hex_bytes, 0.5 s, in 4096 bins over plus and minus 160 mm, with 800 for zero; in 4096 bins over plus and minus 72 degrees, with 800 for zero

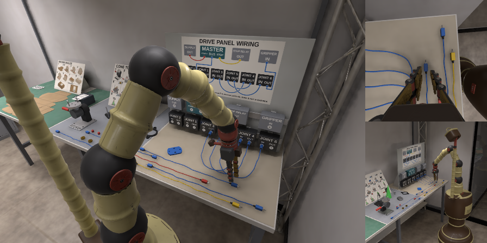R 208 671 589, 17 98 -9, -49 1 -87, 24. Base. Camera 736, -1 54 84, 100 3 0

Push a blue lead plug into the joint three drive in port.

7F4804849800800800D1C800800800
